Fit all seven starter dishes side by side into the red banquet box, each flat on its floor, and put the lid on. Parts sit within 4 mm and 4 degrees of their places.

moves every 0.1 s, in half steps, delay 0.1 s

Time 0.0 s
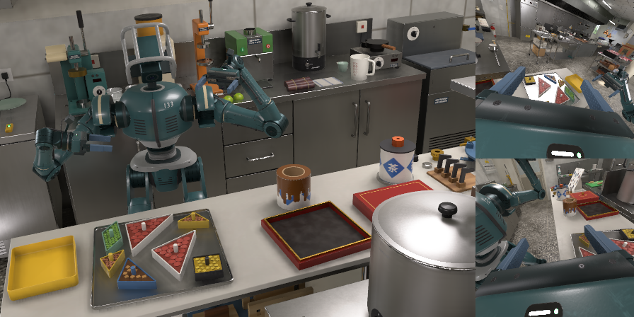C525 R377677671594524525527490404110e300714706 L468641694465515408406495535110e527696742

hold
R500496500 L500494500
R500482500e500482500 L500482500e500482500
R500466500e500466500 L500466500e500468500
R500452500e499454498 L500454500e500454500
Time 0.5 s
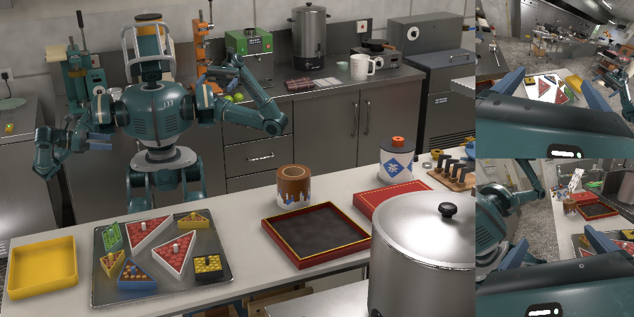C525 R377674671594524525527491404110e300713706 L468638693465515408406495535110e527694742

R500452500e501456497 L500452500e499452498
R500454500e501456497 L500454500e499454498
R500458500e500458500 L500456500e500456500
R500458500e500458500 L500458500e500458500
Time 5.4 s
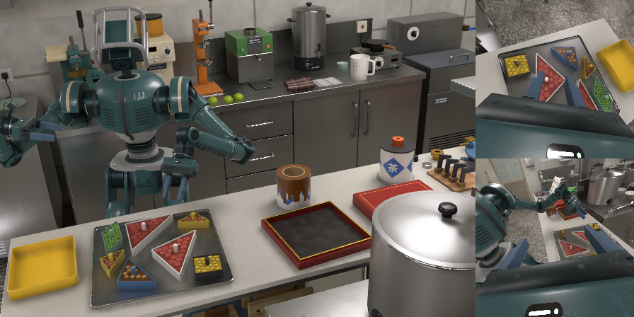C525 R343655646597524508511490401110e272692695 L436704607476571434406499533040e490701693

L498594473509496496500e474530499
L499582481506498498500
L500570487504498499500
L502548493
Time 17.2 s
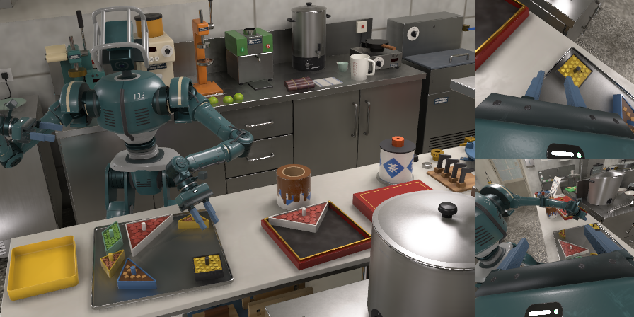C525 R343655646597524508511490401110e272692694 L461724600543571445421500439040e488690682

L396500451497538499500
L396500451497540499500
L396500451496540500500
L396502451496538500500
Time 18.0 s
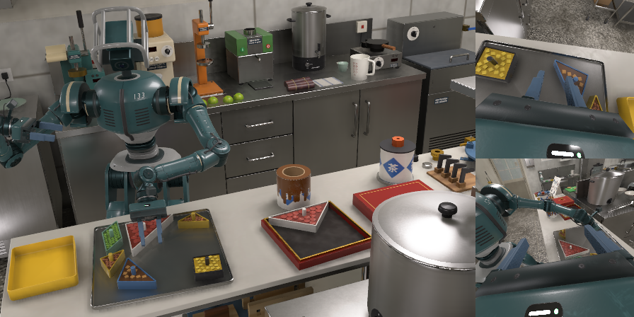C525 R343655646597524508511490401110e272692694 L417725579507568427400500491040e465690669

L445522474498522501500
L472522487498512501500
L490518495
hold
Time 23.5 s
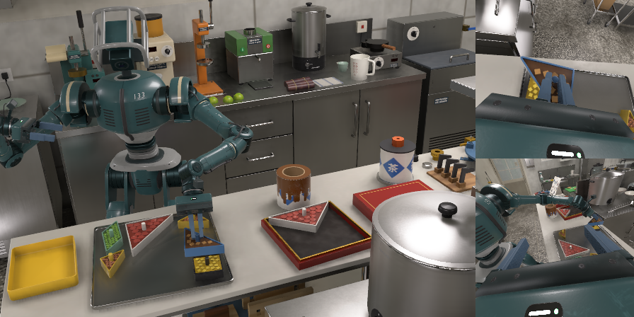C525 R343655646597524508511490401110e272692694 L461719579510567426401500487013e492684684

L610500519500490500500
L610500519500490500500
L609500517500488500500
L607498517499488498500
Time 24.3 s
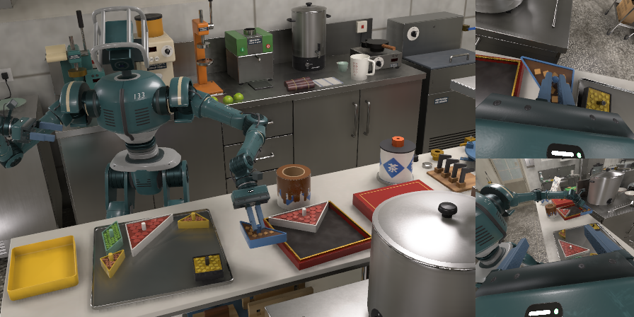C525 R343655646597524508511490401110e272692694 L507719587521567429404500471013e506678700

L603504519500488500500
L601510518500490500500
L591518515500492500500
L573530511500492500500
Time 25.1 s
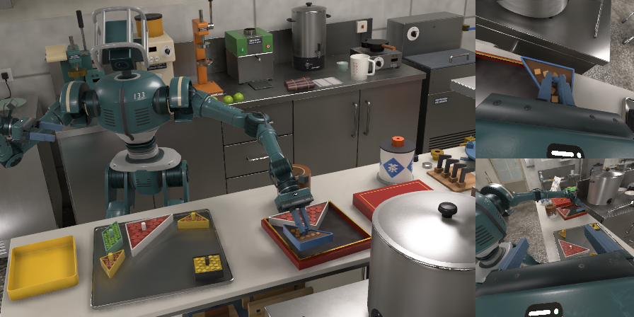C525 R343655646597524508511490401110e272692694 L542727593529567432408500460013e507679702

L498504501
hold
L500500500
hold
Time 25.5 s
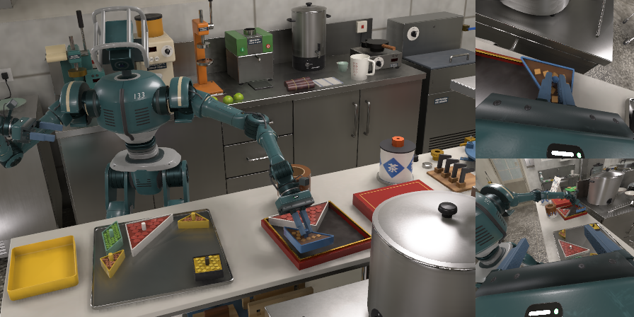C525 R343655646597524508511490401110e272692694 L542729593530567432409500460013e507680702

hold
L501500502
L501504504
L503510503
L503514503499500498500
L501518502
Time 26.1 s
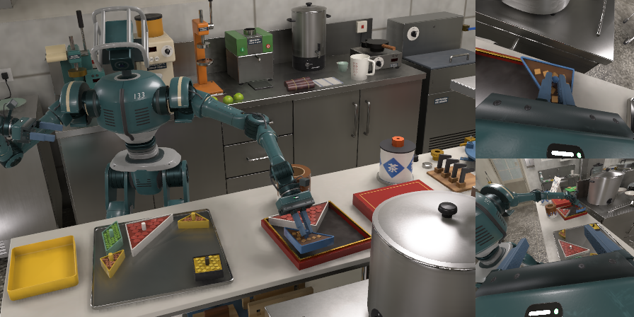C525 R343655646597524508511490401110e272692694 L542730594530567432409500460013e507680702

L498520501
L499522498
L499520496
L498518494
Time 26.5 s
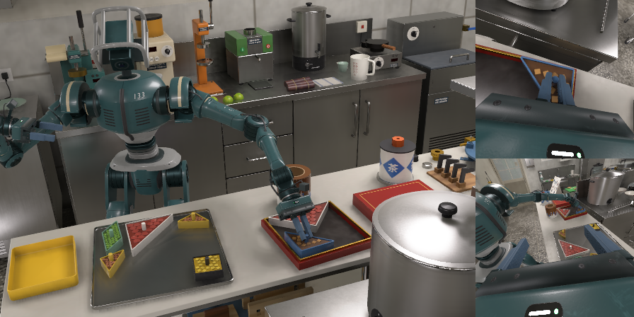C525 R343655646597524508511490401110e272692694 L542735593530567432408500460013e506682701

L495516493
L498510494
L499506498
hold
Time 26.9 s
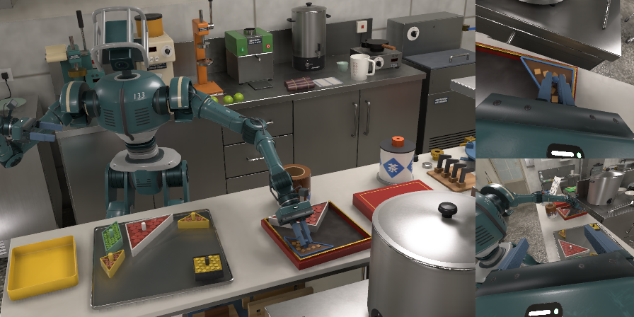C525 R343655646597524508511490401110e272692694 L542738592530567432408501460013e504684699

hold
hold
L499502498501500502511
hold
hold
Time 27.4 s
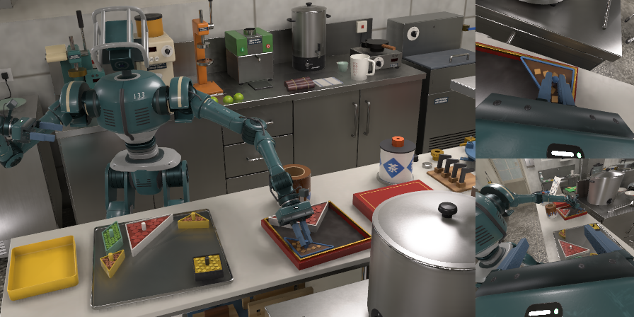C525 R343655646597524508511490401110e272692694 L542738592530567432409500460015e504684699

hold
L501498502500500500516
L499490503
L500478504
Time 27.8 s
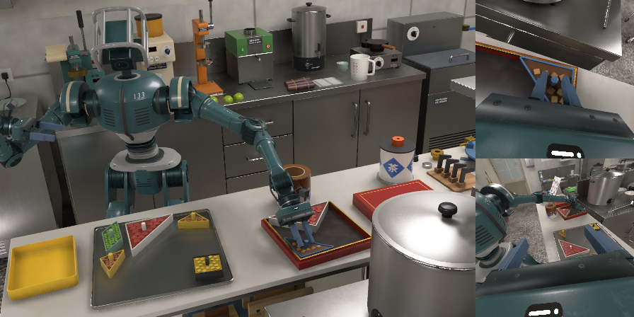C525 R343655646597524508511490401110e272692694 L542738592530567432408500460033e504684699

L496456506500502500500
L488440507
L458440501502510499500
L425450494502518499500
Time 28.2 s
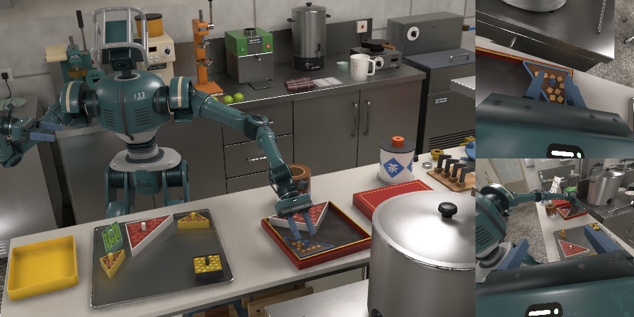C525 R343655646597524508511490401110e272692694 L540730593529567432408500460040e507680702

L402470490503522501500
L392488485503524501500
L389500482503526501500
L388504480503528501500e491500482
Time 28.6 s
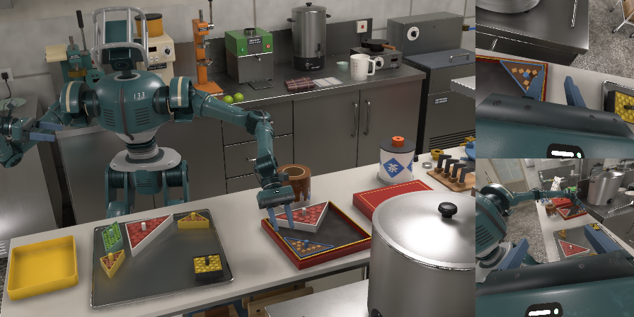C525 R343655646597524508511490401110e272692694 L518723591517568429403501477040e508678703

L386504481503528501500
L387502483503526501500
L387504483504526500500
L389504482504526500500
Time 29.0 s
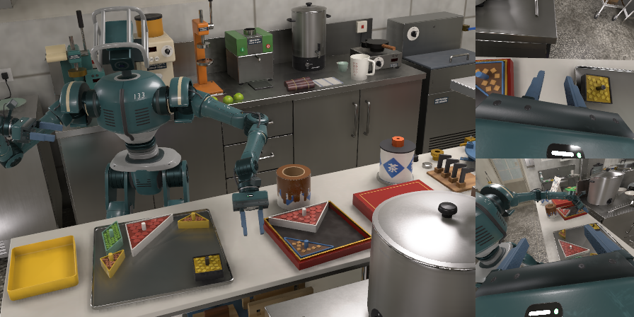C525 R343655646597524508511490401110e272692694 L497724587504570429400500494040e506679700

L389506482504526500500
L394510484502526499500
L410516487502522499500
L430522490502516499500
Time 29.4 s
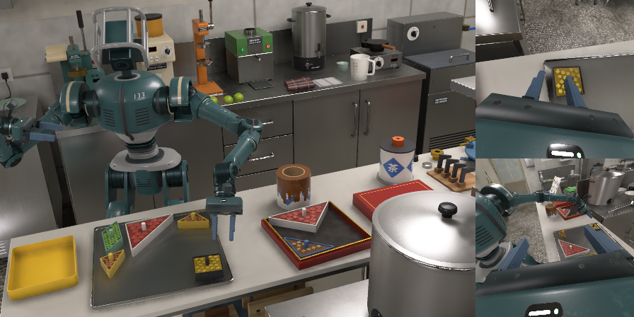C525 R343655646597524508511490401110e272692694 L473726583491572431401500513040e500682692

L457522493500510500500
L482520496
L496512500
L498506501
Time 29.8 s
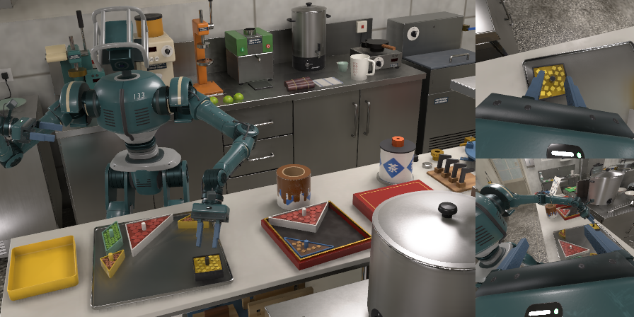C525 R343655646597524508511490401110e272692694 L463730581486572432402501521040e496685688

hold
hold
hold
L501504497
L500510496
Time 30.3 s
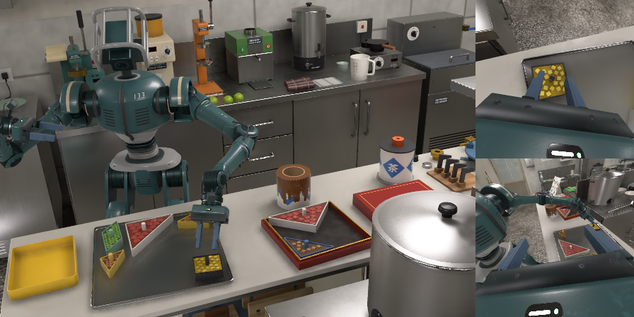C525 R343655646597524508511490401110e272692694 L463731581485572432402500521040e496685688

L499522492
L498530490503500501500
L498534490
L498532490500500500500
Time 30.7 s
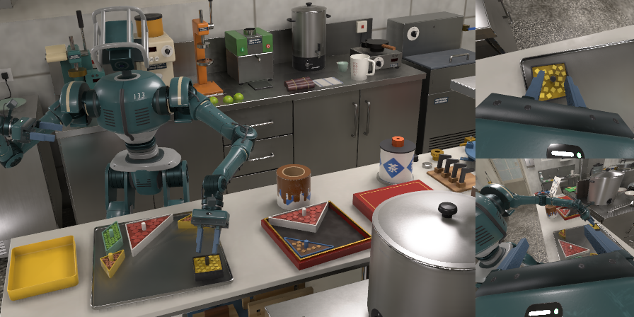C525 R343655646597524508511490401110e272692694 L463736580485573433402500521040e493687686

L499526492
L500516494
hold
L500502500
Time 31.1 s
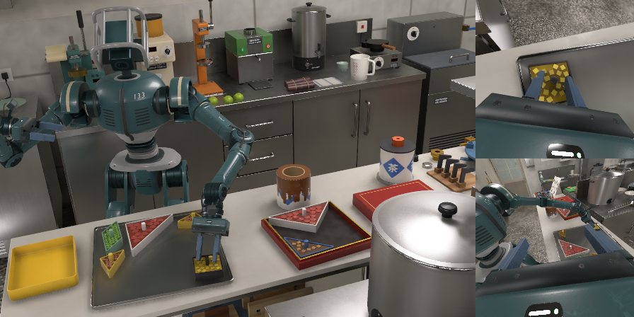C525 R343655646597524508511490401110e272692694 L463740578485573433402500521040e492689685

L500500500500500500460
L500500500
hold
hold
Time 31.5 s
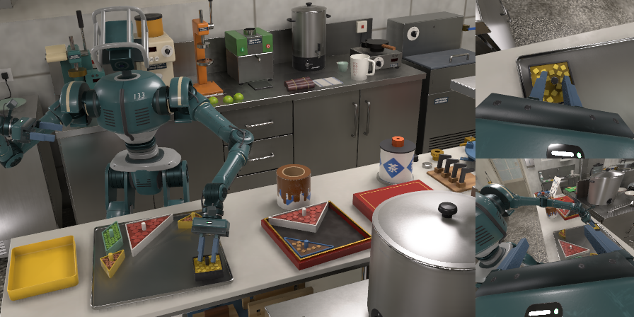C525 R343655646597524508511490401110e272692694 L463741578485573433402500521026e492689685

hold
hold
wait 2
L500490500
L500476500
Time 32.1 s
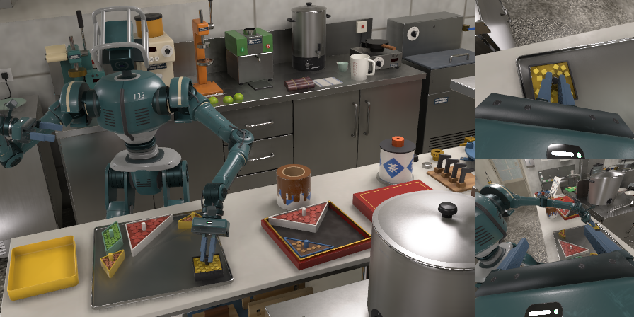C525 R343655646597524508511490401110e272692694 L463741578485573433402500522013e492689685

L500450500
L505430502500498500500
L525420510500490500500
L548426520500482500500
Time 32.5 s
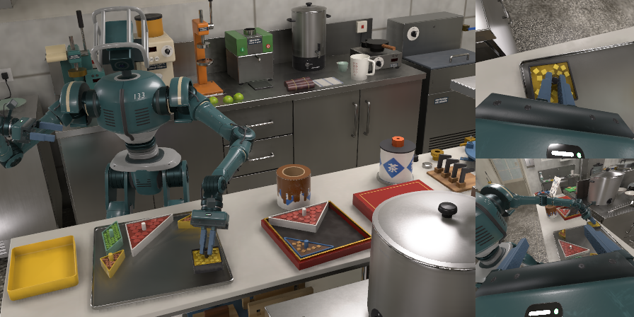C525 R343655646597524508511490401110e272692694 L463730578486573433402500520013e495684686

L575448534498474501500e544466537
L592468540498466501500e545472547
L602486545500462500500
L603494547500460500500
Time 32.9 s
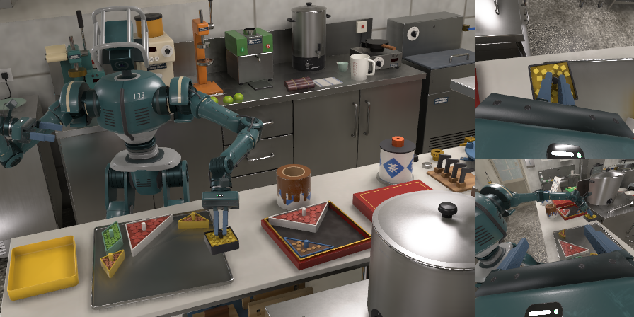C525 R343655646597524508511490401110e272692694 L480720586501572431400500499013e504678696

L603498547500460500500
L606500548500460500500
L606500548500462500500
L606498548500462500500
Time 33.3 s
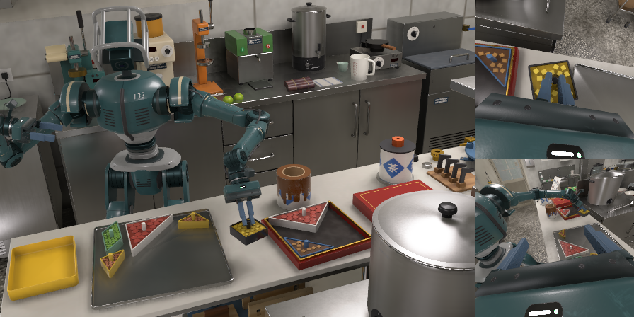C525 R343655646597524508511490401110e272692694 L502719596521572434405500470013e510676706

L603500547500460500500
L601502547501460497500
L597508547501462497500
L591516543500466500500
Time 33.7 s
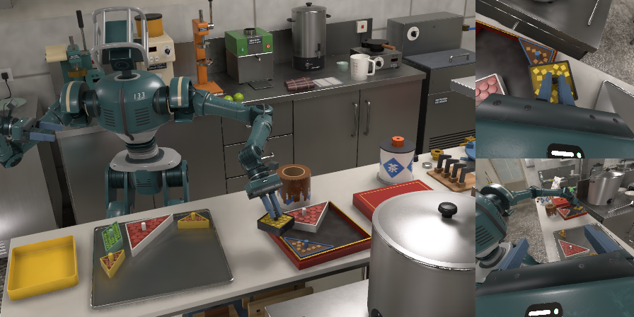C525 R343655646597524508511490401110e272692694 L521720605537572442415500447013e512674711

L575530536500472500500
L557540526500478500500
L532538516500486500500
L511526507
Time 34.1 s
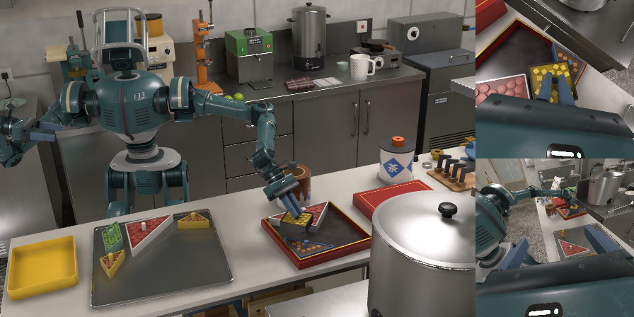C525 R343655646597524508511490401110e272692694 L539727614549572452430500429013e513674714

L501514502
hold
hold
hold
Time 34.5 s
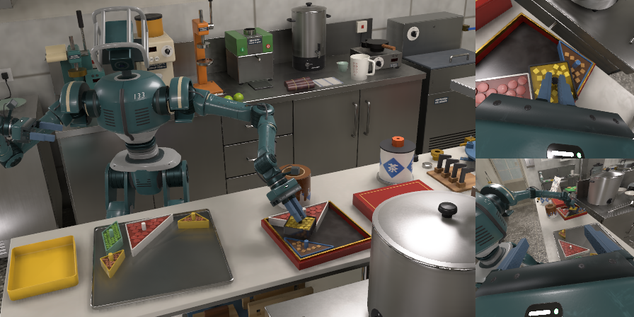C525 R343655646597524508511490401110e272692694 L540729614549572452430500428013e513675713

L499502503
L499506503
L499514503
L498522501499502498500
L498526501
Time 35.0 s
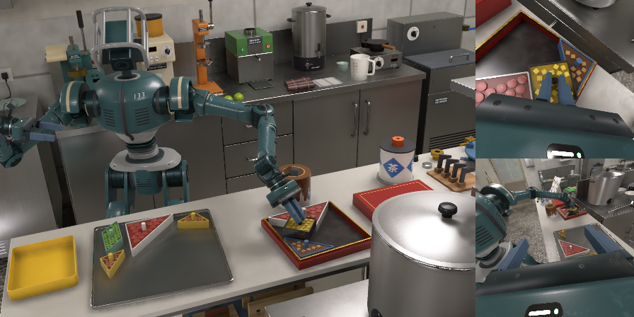C525 R343655646597524508511490401110e272692694 L539732614550572452430500429013e513676713

L500524500
L500522500
L498520501
L496516501
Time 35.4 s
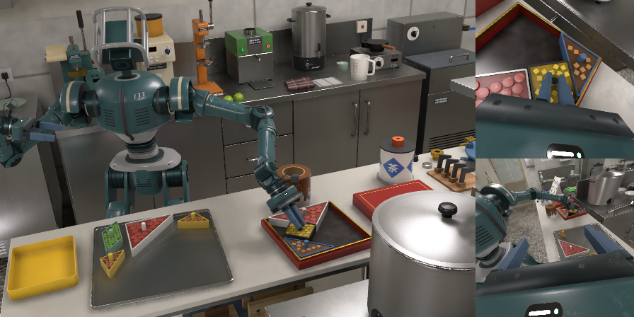C525 R343655646597524508511490401110e272692694 L539738614550572451430500429013e512677713

L498510501
hold
hold
hold
L500502500500500500511
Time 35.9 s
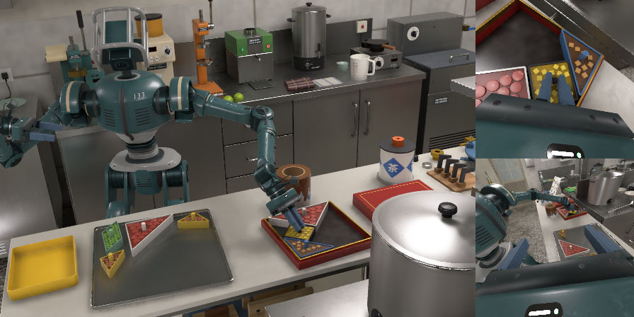C525 R343655646597524508511490401110e272692694 L539739615549572451430500429013e512678713

hold
hold
hold
L500494500500500500516
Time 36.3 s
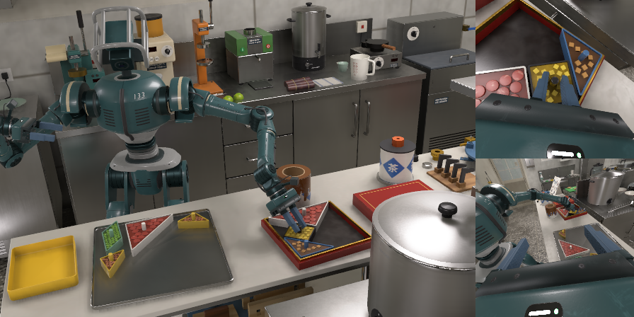C525 R343655646597524508511490401110e272692694 L539739615549572451430500429024e512678713

L499484503
L495466504
L489444504
L469436503e507472508
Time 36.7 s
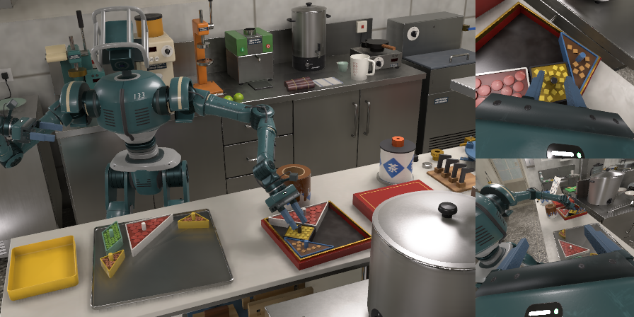C525 R343655646597524508511490401110e272692694 L538734615549572451430500429040e513676714

L437442498500504500500
L409460491501506502500
L394482486501508502500
L389494482501508502500
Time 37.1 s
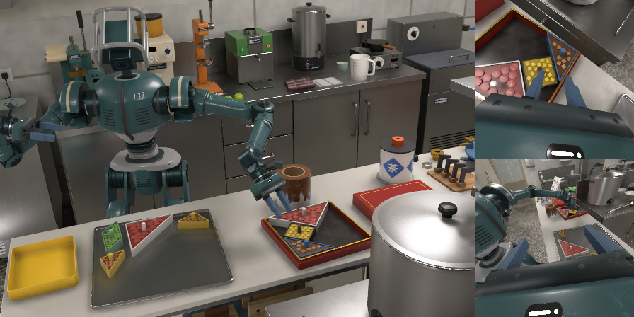C525 R343655646597524508511490401110e272692694 L523724614547573450428500431040e514673714

L386500481503508501500
L386502481503510501500
L387502483501510502500
L387502483501508502500
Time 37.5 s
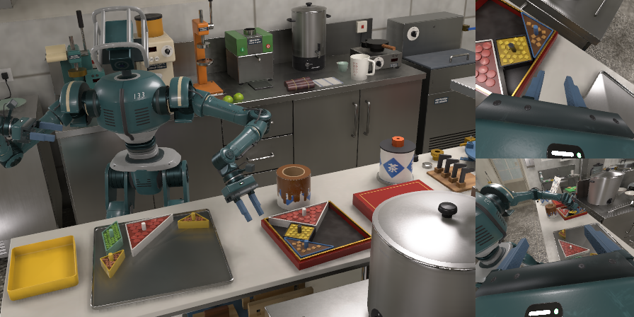C525 R343655646597524508511490401110e272692694 L499724610543574448423500436040e510677706

L387502483503508501500
L387502483503508501500e457520443
L387502483501510502500e453518443
L387502483501510502500e446518441
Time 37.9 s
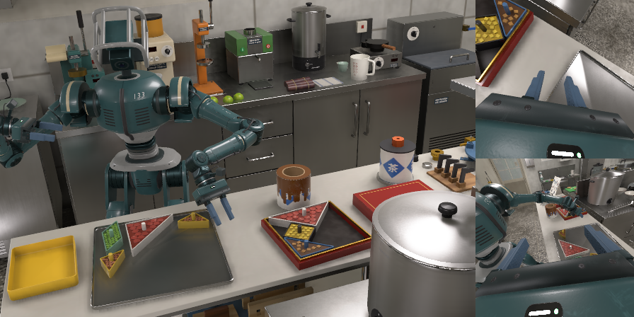C525 R343655646597524508511490401110e272692694 L475724606539575446419500441040e502682695

L385504484503508501500
L385504484503508501500
L387502483501508502500
L387502483501510502500
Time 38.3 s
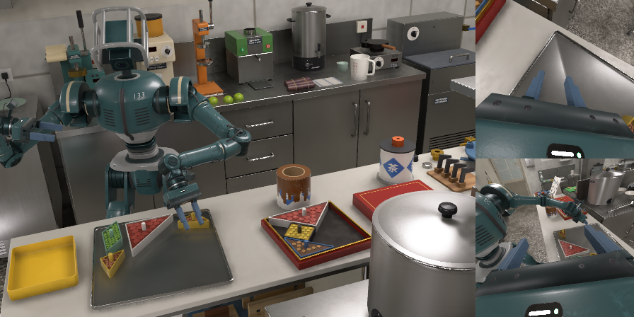C525 R343655646597524508511490401110e272692694 L450724602535576445416500446040e489687682

L387502483502510499500
L385500484502510499500e424486452
L386502485501508502500e421480455
L387500485501508502500e419478460
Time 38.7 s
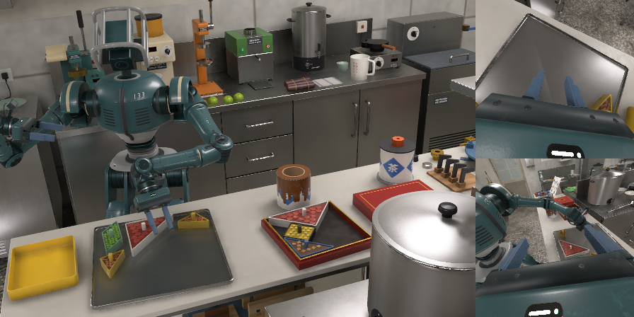C525 R343655646597524508511490401110e272692694 L426725598531576443412500452040e473687671

L386502485503510501500e412478465
L387502483501510502500e408484473
L387506485501508502500
L399512487501508502500
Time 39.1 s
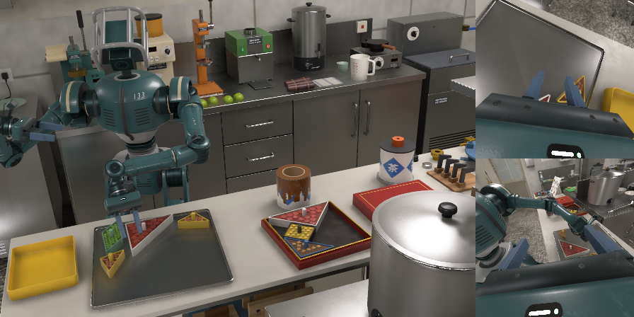C525 R343655646597524508511490401110e272692694 L402726594527577442409500458040e454683664

L415518489501508502500
L441522492e444494498
L468522495500504500500e470490499
L488516496e489494500
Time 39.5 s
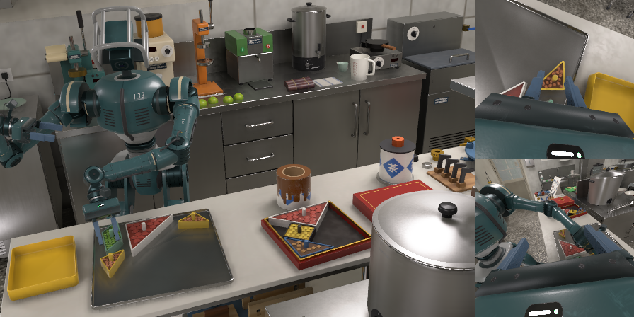C525 R343655646597524508511490401110e272692694 L386729592524577442408500461040e437683662

hold
hold
L500500500
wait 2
L501506497
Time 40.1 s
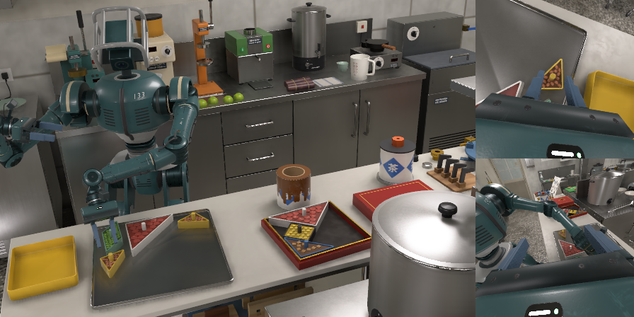C525 R343655646597524508511490401110e272692695 L385731592523577441407499462040e436682662

L502512495
L504522492
L505530490
L506534487
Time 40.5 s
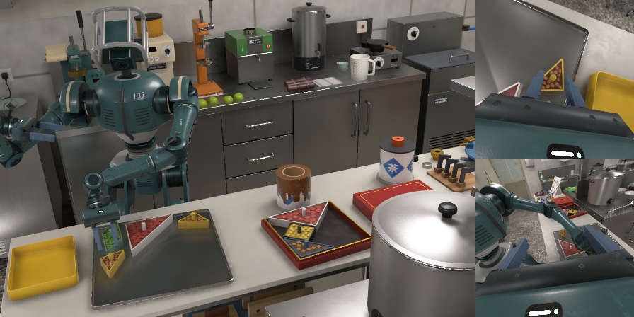C525 R343655646597524508511490401110e272692695 L386735590524577441407500462040e435684663

L506532487
L504524492
L502516495
hold
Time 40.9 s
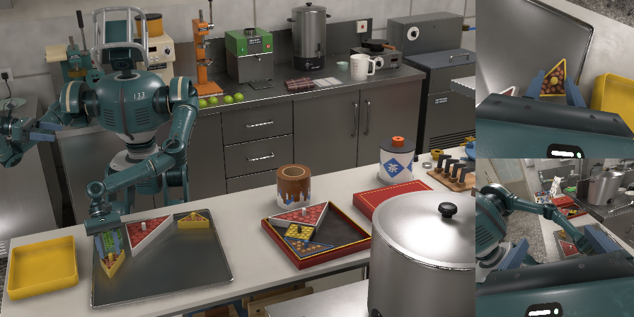C525 R343655646597524508511490401110e272692695 L387741588524578441407500462040e433686663

hold
L500500500
L502500499500500500460
hold
L500500500
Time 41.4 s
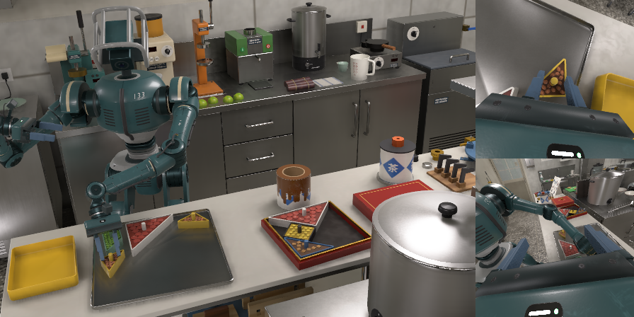C525 R343655646597524508511490401110e272692695 L387741588523577441407499462038e433686664

hold
hold
hold
hold
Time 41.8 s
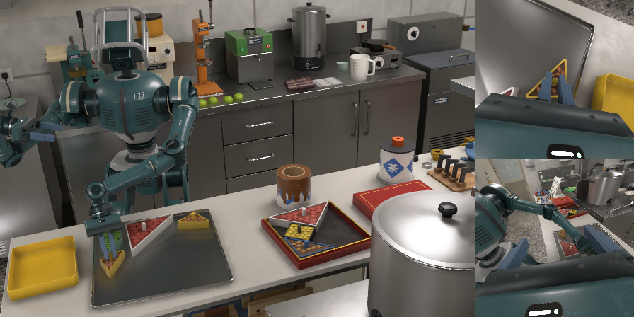C525 R343655646597524508511490401110e272692695 L387741588523578441407500462013e433686664

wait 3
L500490500
L500476500
L500452500
L500434500
